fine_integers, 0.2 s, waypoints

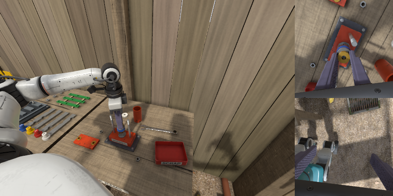R 300 -270 361, 0 0 -100, 0 -100 0, 128. L 367 416 124, 0 0 -100, 61 79 0, 27. Base. Camera 138 56 546, 64 53 -56, 64 -77 0
29976,-26999,36150,-31403,19,-13,12800,36745,41584,12364,10135,29705,-19,2717,0,0,0

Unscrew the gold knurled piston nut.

29967,-26979,36108,-31405,18,-13,12800,36751,41585,12343,-4532,31102,-72,9,9,1,0
